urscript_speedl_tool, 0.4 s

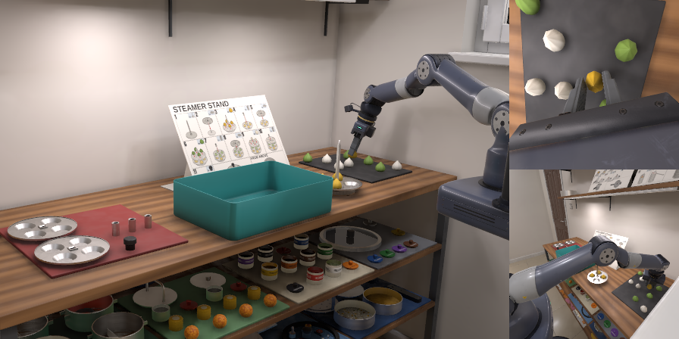R 380 490 2158, -29 95 12, 41 1 91, 28. Base. Camera 543, 1 26 97, 100 -3 0

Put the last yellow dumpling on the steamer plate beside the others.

speedl(in_tool([-0.018, -0.147, -0.087, 0.02, 0.00, -0.06]), a=5)
rq_move(193)
set_base([0.000, 0.000, 0.000])
